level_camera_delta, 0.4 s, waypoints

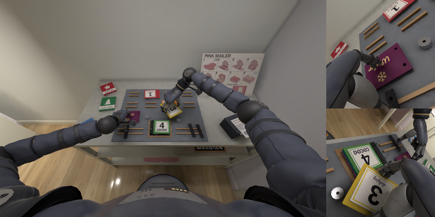R 51 526 410, -1 100 0, -86 -1 -51, 86, tips 15 -4 125, 24 97 126, 6 97 125, -10 42 56, -22 42 51. L -220 576 345, 0 99 11, 4 11 -99, 95, tips 15 8 124, 24 -102 125, 6 -102 125, -10 -40 66, -21 -39 60. Base. Head 0 52. Camera 616, 0 79 61, 100 0 0

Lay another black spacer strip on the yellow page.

R453501429500414500485t500509501i500496500m500495500r500500500l500500500 L500495493500500500499t500500500m500500500r500500500l500500500 E500499
